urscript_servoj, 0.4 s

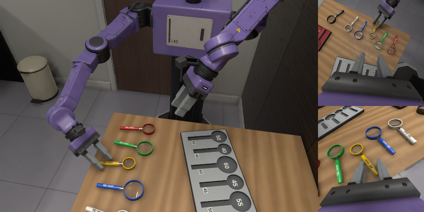R joints 82 24 82 30 128 76 -107, 721 -180 21, 24 75 -62, 95 -30 0, 35. L joints 148 12 29 87 6 -46 141, 603 50 225, 34 -44 -83, -90 -41 -15, 38. Torso joints 667. Camera 1122 124 733, -70 -18 -69, -25 97 0
servoj([1.4256, 0.4260, 1.4309, 0.5267, 2.2407, 1.3188, -1.8671]) # right
rq_move(159) # right
servoj([2.5762, 0.2011, 0.5041, 1.5259, 0.1048, -0.8005, 2.4668]) # left
rq_move(153) # left
set_torso([0.667])

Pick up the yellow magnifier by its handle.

servoj([1.4248, 0.4285, 1.4275, 0.5088, 2.2345, 1.3764, -1.9256]) # right
